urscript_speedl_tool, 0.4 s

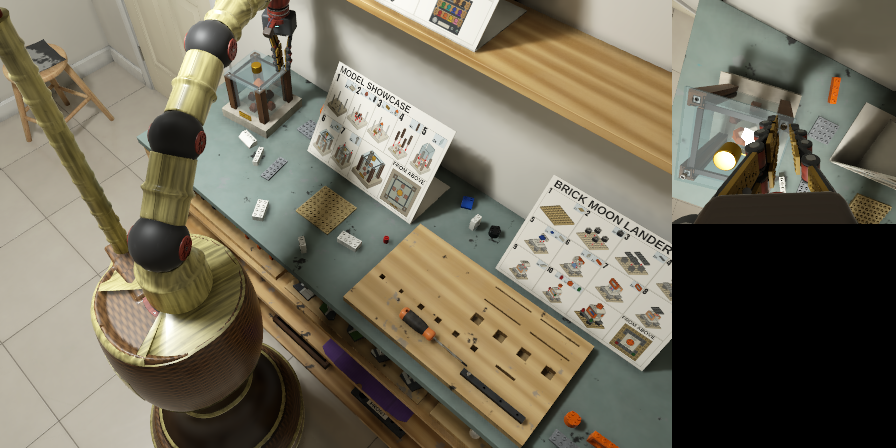R -174 1109 1425, 0 100 0, 96 0 -28, 15. Base. Camera 1298, -1 81 59, 100 1 0

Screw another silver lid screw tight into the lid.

speedl(in_tool([0.006, 0.013, 0.000, 0.00, 0.01, -2.23]), a=5)
rq_move(226)
set_base([0.000, 0.000, 0.000])
